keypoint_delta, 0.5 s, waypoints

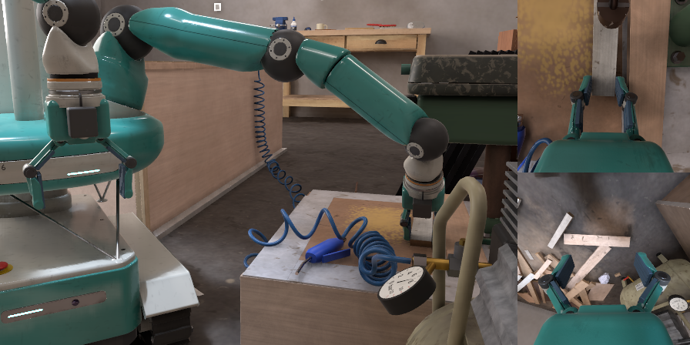R -228 174 612, 0 100 0, 88 0 47, 96. L 321 321 907, 19 87 47, 94 -2 -34, 39. Camera 346, 0 22 98, 100 0 0

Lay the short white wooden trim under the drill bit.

R500500500 L499499500511500496490501503
